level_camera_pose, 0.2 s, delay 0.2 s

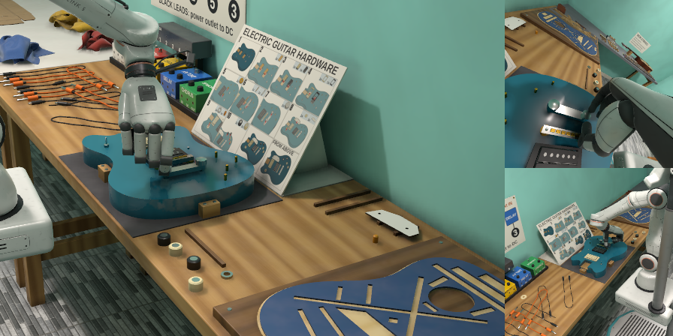R -174 659 1458, 1 100 -4, 26 -4 -96, 13, tips 25 42 155, 25 91 157, 9 61 105, -14 57 93, -31 55 84. Base. Camera 1520, 1 41 91, 100 -2 0
R456665615501600496526496404013t500500500i500500500m500500500r500500500l500500500 B500500500

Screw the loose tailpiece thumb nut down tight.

R459665615502600496552496414013t500501500
